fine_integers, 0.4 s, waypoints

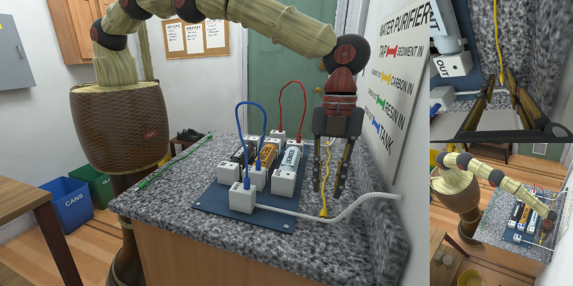R 859 31 71, 3 -12 -99, 98 21 0, 28. Base. Camera 955 -460 357, -62 70 -36, 76 64 -6
85880,3105,7085,19137,23615,-1223,2837,0,0,0

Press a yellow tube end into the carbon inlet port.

86319,1774,5815,19043,23571,-1283,2839,6,-8,-2
